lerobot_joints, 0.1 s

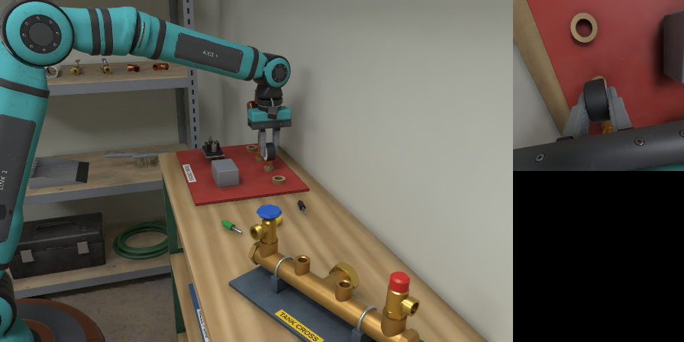R joints -26 16 91 0 73 -75, 739 323 68, 0 0 -100, -98 -19 0, 23. Camera 581 -829 494, 10 92 -39, 99 -11 0
{"j1.pos": -25.6, "j2.pos": 16.4, "j3.pos": 91.1, "j4.pos": -0.2, "j5.pos": 72.6, "j6.pos": -75.3, "grip.pos": 21}

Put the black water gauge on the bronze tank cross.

{"j1.pos": -25.4, "j2.pos": 15.4, "j3.pos": 87.4, "j4.pos": -0.2, "j5.pos": 77.1, "j6.pos": -75.5, "grip.pos": 10}
